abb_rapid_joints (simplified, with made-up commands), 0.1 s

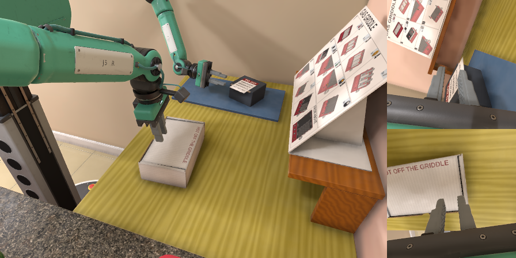R joints 99 32 -117 110 84 -59 77, 541 -100 180, 10 10 -99, 3 -99 -10, 20. L joints 69 63 -123 95 -75 -54 78, 629 383 117, 96 -30 -3, -8 -16 -98, 22. Torso joints 813. Base. Camera 772 -600 617, -21 76 -61, 96 27 0
T_ROB_R: MoveAbsJ [98.7,32.1,-117.2,109.9,84.3,-59.2,77.0], v10, fine, tool0;
T_ROB_R: g_MoveTo 20.3;
T_ROB_L: MoveAbsJ [68.6,62.8,-123.0,95.4,-75.4,-54.0,77.7], v10, fine, tool0;
T_ROB_L: g_MoveTo 21.8;
Set_torso [812.7];
Set_base [0.0,0.0,0.0];

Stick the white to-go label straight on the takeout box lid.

T_ROB_R: MoveAbsJ [98.7,32.2,-117.2,110.1,84.3,-59.2,77.1], v10, fine, tool0;
T_ROB_L: MoveAbsJ [67.0,58.7,-123.2,89.9,-75.1,-55.2,79.9], v300, fine, tool0;
